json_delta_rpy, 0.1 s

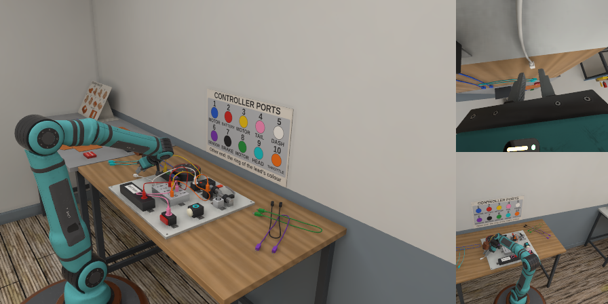R 478 180 49, -5 74 -67, -100 -7 0, 27. Base. Camera -463 -1189 725, 72 61 -33, 66 -75 3

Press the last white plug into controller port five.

{"arm": {"position": {"x": -0.7, "y": 6.2, "z": -6.8}, "rotation": {"roll": 0.4, "pitch": -0.2, "yaw": -0.4}, "grip": 0.28}}
